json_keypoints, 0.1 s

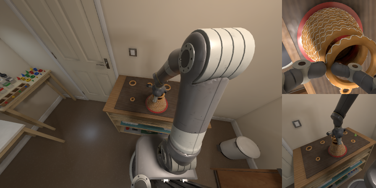R 505 10 191, 17 -9 -98, 87 -45 19, 7, tips 0 -17 158, 30 95 176, 0 13 161, -30 97 176. Base. Camera 15 156 872, 61 0 -79, 0 -100 0
{"arm": {"points": [485.0, 20.0, 308.4, 493.5, 15.7, 188.0, 516.9, 3.7, 193.1], "thumb": [0.0, -16.7, 157.6], "index": [30.3, 95.4, 175.9], "middle": [0.0, 13.3, 160.7], "ring": [-30.3, 97.4, 175.5]}, "base": [0.0, 0.0, 0.000]}

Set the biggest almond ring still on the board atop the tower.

{"arm": {"points": [485.1, 19.7, 305.1, 496.8, 13.4, 185.4, 514.3, 4.5, 189.2], "thumb": [0.0, -11.5, 155.0], "index": [30.3, 95.4, 175.8], "middle": [0.0, 3.9, 155.4], "ring": [-30.3, 97.0, 175.7]}, "base": [0.1, 0.0, 0.000]}
